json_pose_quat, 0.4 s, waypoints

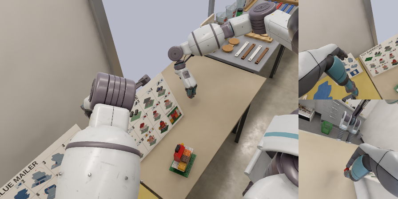R 580 -231 102, -3 0 -100, -86 51 3, 2, tips 21 41 153, 24 72 155, 9 55 79. L 521 328 506, 0 0 -100, -100 0 0, 119, tips 22 14 152, 30 -130 154, 6 -130 154. Base. Camera 109 517 1052, 50 -46 -74, -76 -64 -12
{"right": {"position": [0.580, -0.231, 0.102], "rotation": [0.013, 0.494, -0.870, -0.010], "gripper": 0.002, "thumb": [0.021, 0.041, 0.153], "index": [0.024, 0.072, 0.155], "middle": [0.009, 0.055, 0.079]}, "left": {"position": [0.521, 0.328, 0.506], "rotation": [0.002, -0.707, 0.708, 0.000], "gripper": 0.119, "thumb": [0.022, 0.014, 0.152], "index": [0.030, -0.130, 0.154], "middle": [0.006, -0.130, 0.154]}, "base": [0.000, 0.000, 0.000]}

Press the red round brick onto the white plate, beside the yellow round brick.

{"right": {"position": [0.492, -0.103, 0.101], "rotation": [0.016, 0.486, -0.874, -0.017], "gripper": 0.000, "thumb": [0.022, 0.050, 0.151], "index": [0.025, 0.062, 0.152]}, "left": {"position": [0.520, 0.328, 0.506]}}
